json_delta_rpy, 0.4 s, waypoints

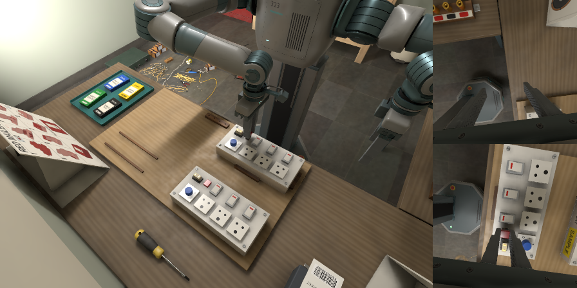R 457 71 98, 0 0 -100, 100 0 0, 20. L 363 417 167, 0 0 -100, 100 0 0, 90. Base. Camera 950 320 727, -48 -39 -79, -60 80 -3

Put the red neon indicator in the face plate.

{"right": {"position": {"x": -0.1, "y": 0.1, "z": -4.4}, "rotation": {"roll": 0.0, "pitch": 0.0, "yaw": 0.1}, "grip": 0.00}, "left": {"position": {"x": -0.1, "y": 0.1, "z": 0.0}}, "base": {"forward": 0.1, "left": -0.1, "turn_left": 0.0}}
